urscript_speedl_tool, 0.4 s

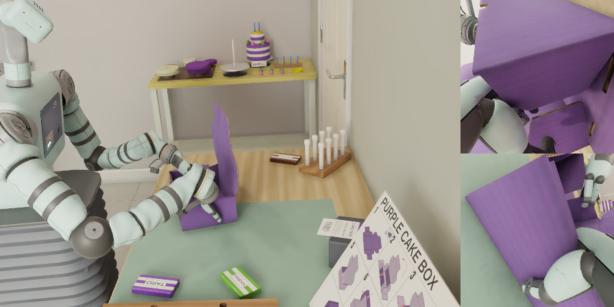R -91 713 1205, 36 93 7, -23 1 97, 4, tips 11 30 104, 16 46 104, 3 47 104. L -134 678 1405, 79 56 24, -33 6 94, 22, tips 13 -13 90, 14 -58 92, 5 -36 63. Base. Camera 1533, -3 40 92, 100 8 0

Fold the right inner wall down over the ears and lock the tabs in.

speedl(in_tool([-0.003, -0.009, 0.000, 0.05, -0.01, 0.13]), a=5) # right
rq_move(255) # right
set_thumb([0.000, 0.000, 0.000]) # right
set_index([0.000, 0.000, 0.000]) # right
set_middle([0.000, 0.000, 0.000]) # right
speedl(in_tool([-0.084, 0.122, -0.037, 0.13, 0.57, -0.18]), a=5) # left
rq_move(159) # left
set_thumb([-0.001, -0.009, 0.004]) # left
set_index([0.000, -0.012, -0.002]) # left
set_middle([0.000, 0.004, -0.005]) # left
set_base([0.000, 0.000, 0.000])
